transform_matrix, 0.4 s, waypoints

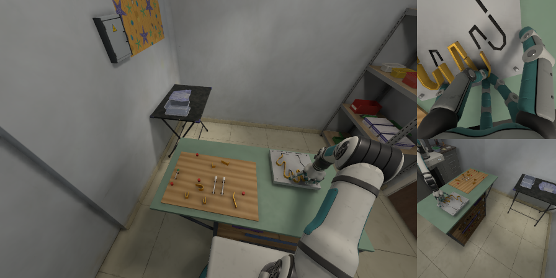R 620 -291 885, 6 -5 -100, -94 -34 -4, 1, tips 0 -8 146, 89 -29 145, 6 7 146, -6 7 147, -89 -29 145. Base. Head 11 44. Camera 24 201 1714, 70 14 -70, 20 -98 0
matrix: 0.334 -0.941 0.059 0.620 -0.940 -0.337 -0.055 -0.291 0.071 -0.037 -0.997 0.885; gripper: 0.001; thumb: 0.000 -0.008 0.146; index: 0.089 -0.029 0.145; middle: 0.006 0.007 0.146; ring: -0.006 0.007 0.147; little: -0.089 -0.029 0.145
base: 0.000 0.000 0.000
head: 0.198 0.771

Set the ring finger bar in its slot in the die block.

matrix: 0.334 -0.941 0.060 0.619 -0.940 -0.337 -0.054 -0.291 0.071 -0.038 -0.997 0.885; gripper: 0.005; thumb: -0.001 0.008 0.136; middle: -0.004 -0.007 0.135; ring: 0.003 -0.005 0.138; little: -0.089 -0.030 0.145
